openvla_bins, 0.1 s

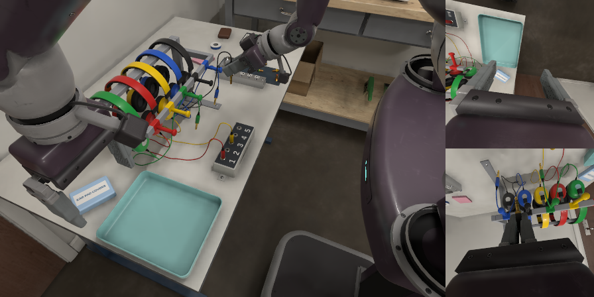R 19 -223 748, -70 20 68, -38 71 -60, 11. L -171 53 376, 1 65 76, -41 70 -59, 94. Base. Camera 673, -1 -65 -76

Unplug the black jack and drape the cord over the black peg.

113 123 126 128 128 128 1 128 128 128 128 128 128 255 128 128 128
